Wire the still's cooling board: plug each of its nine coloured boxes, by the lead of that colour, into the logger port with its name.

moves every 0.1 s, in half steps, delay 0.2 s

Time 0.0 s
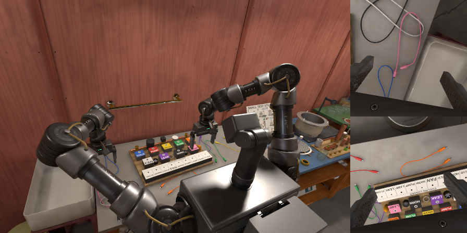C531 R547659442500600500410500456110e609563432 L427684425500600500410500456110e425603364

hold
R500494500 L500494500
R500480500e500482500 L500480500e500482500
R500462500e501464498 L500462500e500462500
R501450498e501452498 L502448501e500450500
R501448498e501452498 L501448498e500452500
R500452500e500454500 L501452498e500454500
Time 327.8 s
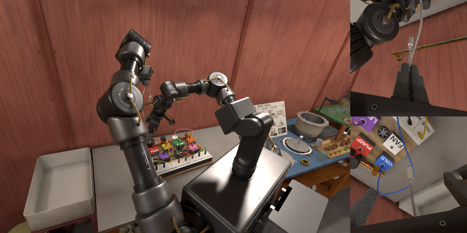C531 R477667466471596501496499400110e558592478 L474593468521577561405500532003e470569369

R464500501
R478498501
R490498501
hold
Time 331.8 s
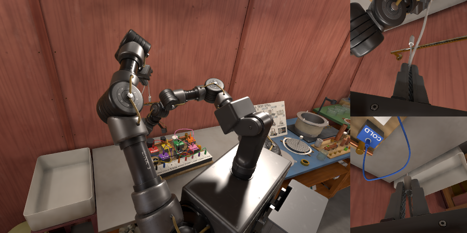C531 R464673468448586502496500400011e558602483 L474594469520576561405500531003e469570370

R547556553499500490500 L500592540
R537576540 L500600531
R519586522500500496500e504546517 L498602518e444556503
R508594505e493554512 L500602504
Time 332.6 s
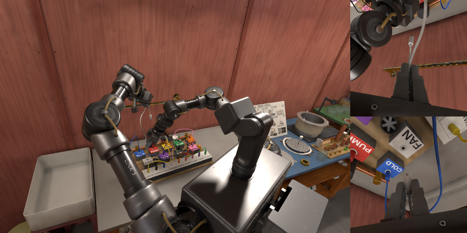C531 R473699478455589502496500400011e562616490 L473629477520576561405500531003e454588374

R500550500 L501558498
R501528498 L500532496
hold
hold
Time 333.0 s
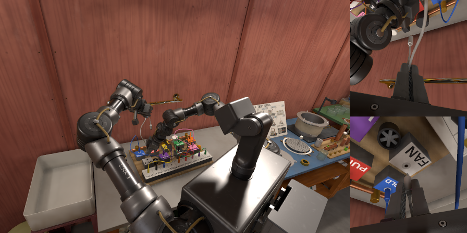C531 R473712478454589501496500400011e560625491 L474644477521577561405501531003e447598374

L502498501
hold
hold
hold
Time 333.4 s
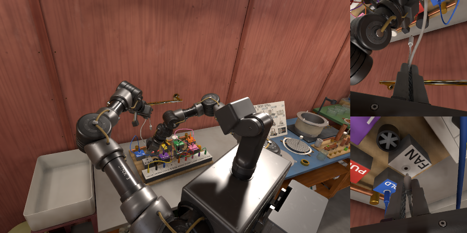C531 R473713478454589502496500400011e560626491 L474644477521577561405500531003e447599374

hold
R500502500
R500510500
R500520500
R501526498
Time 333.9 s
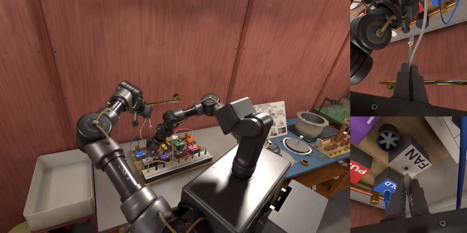C531 R473713478454589502496500400011e560626491 L474644477521577561405500531003e447599374

R501526498
R500524500
R500528500
R500532500
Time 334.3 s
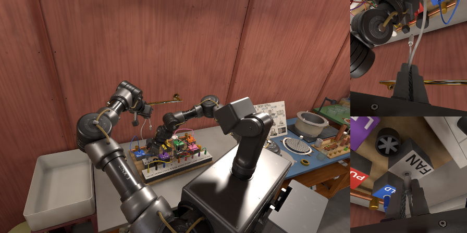C531 R473716478453588502496500400011e560629491 L474644477520576561405500531003e447599374

R500536500
R500538500
R500540500
R498532499
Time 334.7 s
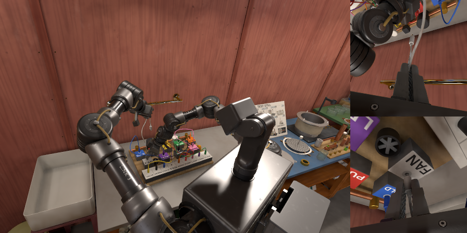C531 R474717478453588502496500400011e560630491 L475644476520576561405500531003e447599374

R498530499
R498530499
hold
hold
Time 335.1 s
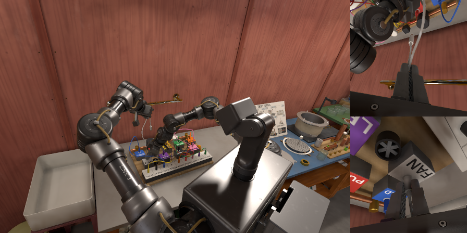C531 R474718478453588503496501400011e560631491 L474644476520576561405500531003e447599374

R498518499498498496529
R498508499
R498506499
hold
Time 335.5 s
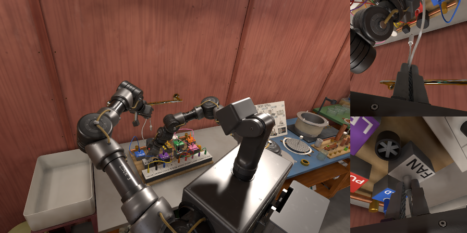C531 R474719478454589502496500400016e560631491 L474644477520576561405500531003e447599374

hold
hold
hold
hold
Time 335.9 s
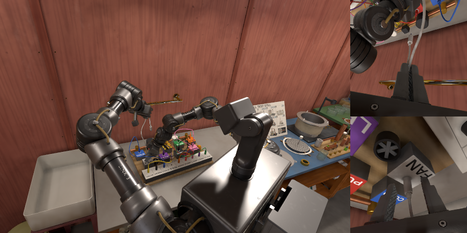C531 R473719478454589501497500400040e560631491 L474644477520577561405500531003e447599374

hold
hold
hold
R512466500501500503506
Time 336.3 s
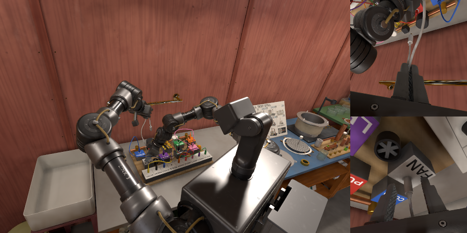C531 R473719478454589501497500400040e560631491 L474644477521577561405501531003e447599374

R522432499501500506500
R525398502502498508500e547436515
R523390498502496508500e547430511
R517382499499494509500e546426505
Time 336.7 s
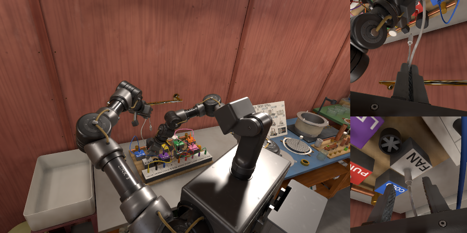C531 R476711478452588502496500400046e563628492 L473644477521577561405501531003e447599374

R516384501500490507500
R528392513502482504500
R544398523503472499500 L501500498
R563410535505466496500 L512504496499508502500
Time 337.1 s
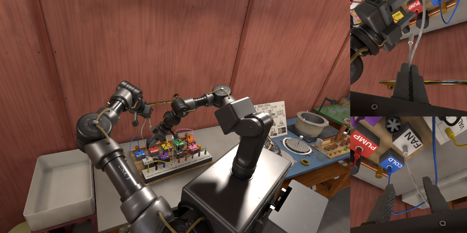C531 R480686479447585499504501400046e575611494 L474644477521576561405501531003e447599374

R571416538504462493500 L523510493495516504500
R574424540505462492500e561450493 L534514491492524505500
R571428538505462492500e554450489 L536516487491528504500
R560440533504468493500 L534516488491528504500
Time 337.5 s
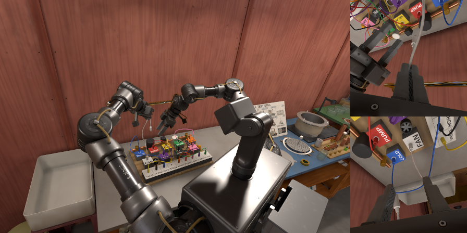C531 R492671485451586491525504403046e586604495 L476645476523578558407500538003e447599375

R546452524503476495500 L531514489493526503500
R526474514502486497500 L524510492493520503500
L518508495496514502500
L509504496497508501500
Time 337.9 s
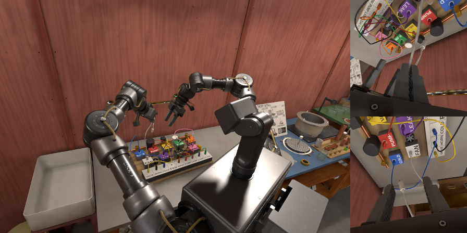C531 R503660491456589484543505410046e595596493 L483648474531581549416500554003e451598378

hold
hold
hold
hold
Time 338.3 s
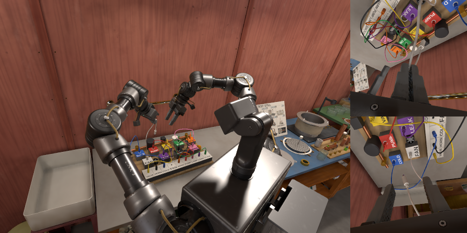C531 R503659491457589484544505411046e596595492 L485649473533583546418501558003e452598379

hold
hold
hold
hold
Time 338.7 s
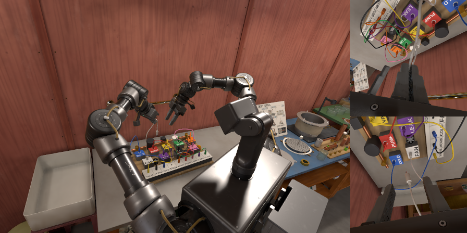C531 R503659491457589484544505411046e596595492 L485649473533583546418501558003e452598379

hold
hold
hold
hold
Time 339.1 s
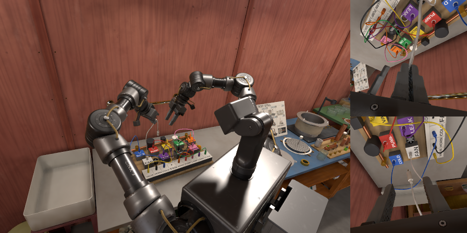C531 R503659491457589484544505411046e596595492 L485649473533583546418501558003e452598379

hold
hold
hold
hold
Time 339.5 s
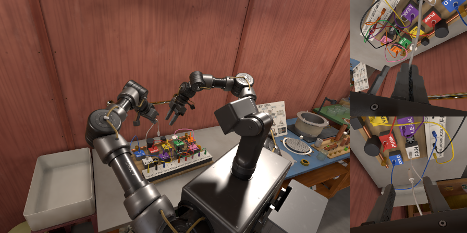C531 R503659491457589484544505411046e596595492 L485649473533583546418501558003e452598379

hold
hold
hold
R482524491502500501500
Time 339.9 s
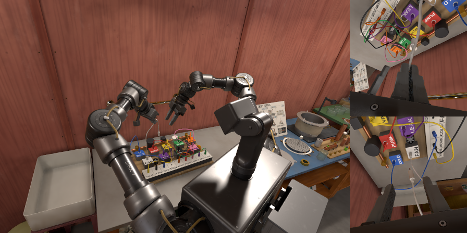C531 R503659491457589484544505411046e596595492 L485649473533583546418501558003e452598379

R461548483504500500500
R445570475504500500500
R441572474503500502500
R448566477503500502500
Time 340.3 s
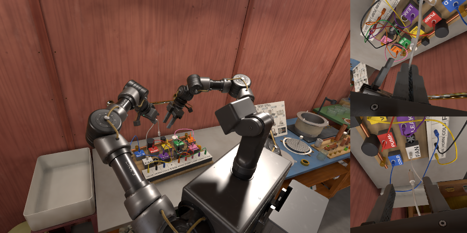C531 R497667489457589486544507411046e590599493 L485649473533583546418500558003e452598379

R463548484503500502500e464522501
R480524490e482506498
hold
R499500497
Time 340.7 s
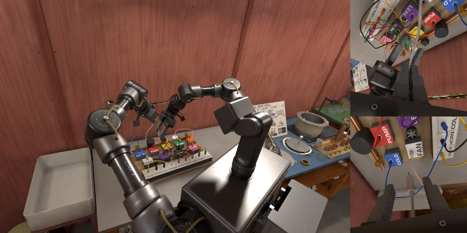C531 R490677485456589487544509411046e583604494 L484649474533583546418501558003e452598379

hold
hold
R502500501500500500460
R502500501500500500460
R500500500500500500460
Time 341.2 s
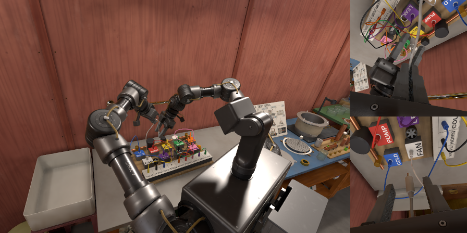C531 R489677485456589487544509411046e582604493 L485649474533583546418501558003e452598379

hold
hold
hold
hold
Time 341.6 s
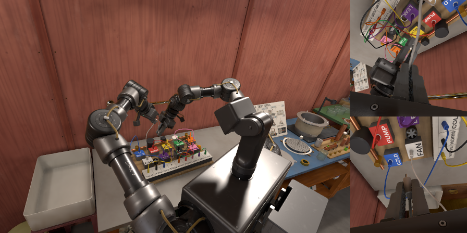C531 R489677485456589487544509411011e582604493 L485649473533583546418501558003e452598379

hold
L500500500500500500540
L500500500500500500540
L500500500500500500540
L501500498500500500540
L501500498500500500540
L500498500500500500540
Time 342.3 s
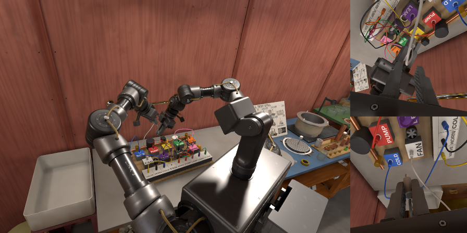C531 R489677485456589487544509411011e582604493 L485649474533583546418501558028e452598379

L500498500500500500540
hold
hold
hold
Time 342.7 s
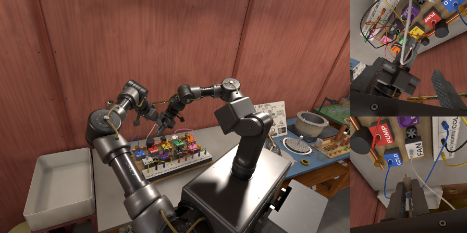C531 R489677485456589487544509411011e582604493 L485649474533583546418501558086e452598379

hold
hold
L496482495
L490448486
R515500488499500502500 L479420470
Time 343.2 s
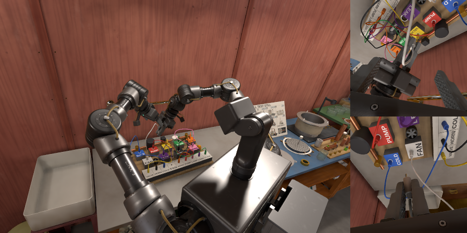C531 R489677485456589487544509411011e582604493 L485649473533583546418501558090e452598379

R541500469493500503500 L466414448500496500500
R567504450490500505500 L453444428499494502500e461462431
R582508438485500505500 L443490414499492502500e436490417
R582526438485500505500 L434526406497490501500e423514409
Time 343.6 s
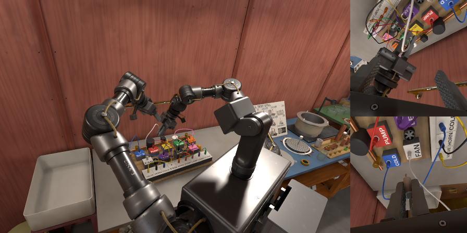C531 R492678483455588486544508411011e585604495 L481637468533583546418501557090e452591374

R570552445486498503500 L429542403497488501500e420528405
R549580460489498503500 L430542401497488501500e429530403
R524598480 L433542403497488501500e439530405
R510610492 L433540403497490501500e446532402
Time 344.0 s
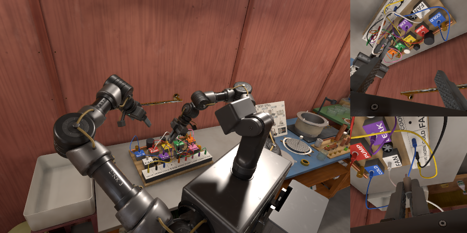C531 R507682472452585479544502410011e601610498 L469638451529583548414500551090e438591357

R503610499 L431540402497490501500e452532399
R500596500 L431540402497490501500e460532399
R502580501 L433540401497488501500e466534396
R501552498 L434540402497488501500e474532399
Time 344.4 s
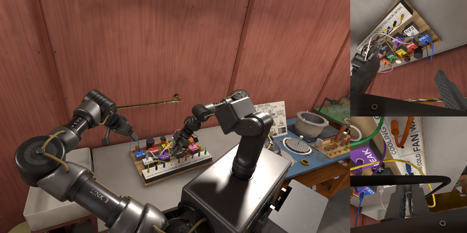C531 R511702469452584476545500411011e601623501 L456646432524584549411500545090e427597338

L434540402497488501500
L439536412497490501500
L452528430497492501500
R500500500 L469518455
